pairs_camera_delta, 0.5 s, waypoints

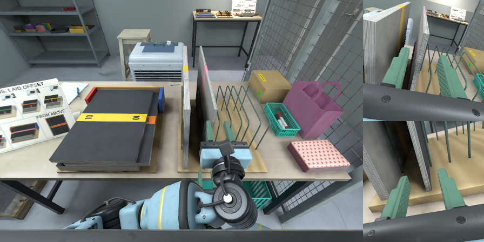R 102 219 647, 0 -70 71, 100 1 1, 40. L 102 14 442, 0 -71 71, 100 0 0, 40. Base. Head 0 45. Camera 674, 0 -71 -70

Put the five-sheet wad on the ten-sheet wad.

R: position x=+0 y=-81 z=+80 | L: position x=+2 y=-79 z=+80 | base forward=+0 left=+0 turn_left=+0.0 | head pan=-0.1 tilt=+0.0
